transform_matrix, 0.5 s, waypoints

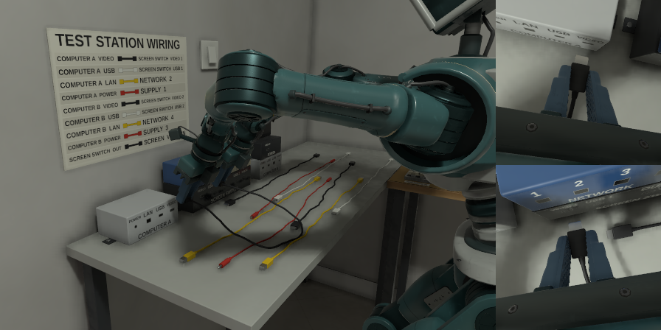R 569 106 93, 49 0 -87, 1 -100 0, 19. L 566 247 92, 49 1 -87, 0 -100 -1, 19. Base. Camera -28 906 420, 51 -81 -27, -84 -54 1
right matrix: 0.870 0.006 0.494 0.569 0.006 -1.000 0.002 0.106 0.494 0.001 -0.870 0.093; gripper: 0.019
left matrix: 0.872 0.003 0.490 0.566 0.000 -1.000 0.006 0.247 0.490 -0.005 -0.872 0.092; gripper: 0.019
base: 0.000 0.000 0.000

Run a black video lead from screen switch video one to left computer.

right matrix: 0.866 0.008 0.500 0.584 0.005 -1.000 0.007 0.118 0.500 -0.003 -0.866 0.050; gripper: 0.000
left matrix: 0.865 -0.007 0.502 0.582 -0.010 -1.000 0.005 0.238 0.502 -0.009 -0.865 0.052; gripper: 0.000
